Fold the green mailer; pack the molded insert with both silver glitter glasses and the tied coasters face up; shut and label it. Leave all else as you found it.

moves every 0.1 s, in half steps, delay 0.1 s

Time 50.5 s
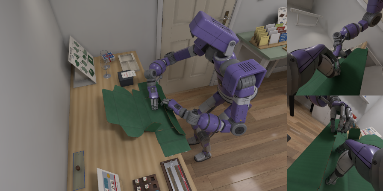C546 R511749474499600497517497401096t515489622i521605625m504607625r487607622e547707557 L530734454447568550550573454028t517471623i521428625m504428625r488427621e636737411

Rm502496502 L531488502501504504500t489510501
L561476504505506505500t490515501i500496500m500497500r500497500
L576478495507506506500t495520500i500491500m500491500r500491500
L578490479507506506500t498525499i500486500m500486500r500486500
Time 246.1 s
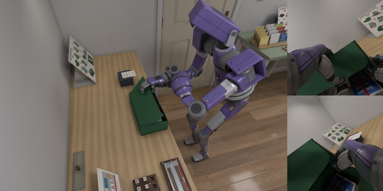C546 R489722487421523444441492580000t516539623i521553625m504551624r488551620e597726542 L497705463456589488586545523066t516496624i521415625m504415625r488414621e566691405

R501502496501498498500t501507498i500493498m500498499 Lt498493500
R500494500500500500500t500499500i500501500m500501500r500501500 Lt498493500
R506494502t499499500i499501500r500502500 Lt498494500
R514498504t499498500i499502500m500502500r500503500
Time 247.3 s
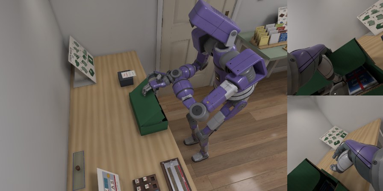C546 R501719503421523444441491580022t515528624i521566625m504565625r487565621e611721558 L500713464455589488585546524062t514490624i521414625m504414625r488414621e569695405

R505478512537492508500e489480542 L515546500495500509500t500499500m501502500
R504478509539490508500 L511540499495500509500m500501500r500502500
R506480510537490508500 L507530498t501492500i500504500r500505500
R506480510533492507500 Lt501489500m500502500
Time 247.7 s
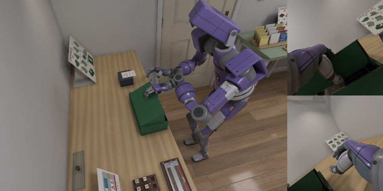C546 R503715508422533446437470572032t515524624i521570625m504570625r487571621e609716568 L503720465448584486581554522067t514495624i521413625m504413625r488414621e573699405

R503488505521496506500 Lr500501500
R500496500508498502500
Lt500492500i500505501
R498500499
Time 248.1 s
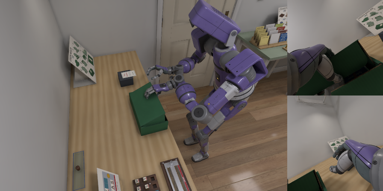C546 R504712509423538449436457564032t515524624i521570625m504570625r487571621e608713572 L504721465447583486580555522065t515493624i521413625m504413625r488415621e574700405

L497506495501500496500
L502506492504498485500
L507506489508498471500
L513508489509498465500i499505500e494488490
L518508488509498465500m499503500
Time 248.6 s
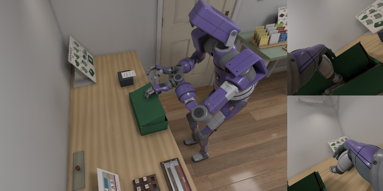C546 R504712509423538449436457564032t515524624i521570625m504570625r487571621e608713572 L505722464454588488585547523064t515492625i522413626m505413625r488415621e573699405

L520512493509500467500
L521518497508500471500r500501500
L518522501506500477500t499495500m500506500
L514524502505498481500t501495500i500505500r499500500
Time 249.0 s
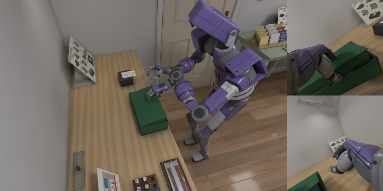C546 R504712509423538449436457564032t515524624i521570625m504570625r487571621e608713572 L509723464472596493592529525062t515489625i521414626m504412625r488415621e573698404

L512526503504498485500t500505500i500499500m500502500r500498500
L510526503504500486500i500497500m500501500r500498500
Lt500506500
hold
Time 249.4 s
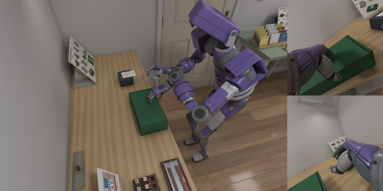C546 R504712509423538449436457564032t515524624i521570625m504570625r487571621e608713572 L512729464485599496595515527060t515489625i521415626m504413625r488414622e574700405

Lm500503501
L500500500500500500500
Lm501504501
hold
Li500501500
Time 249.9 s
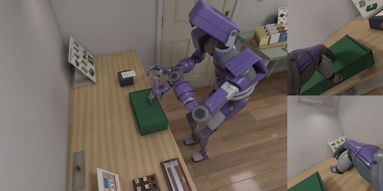C546 R504712509423538449436457564032t515524624i521570625m504570625r487571621e608713572 L512728464485599496595515526063t515491625i521414626m504413626r488414621e574700405

Lm500504500
hold
L501506502501500498500
L503508505501500496500m500504499
R500500500 Lm500505499
hold
Lm501506500
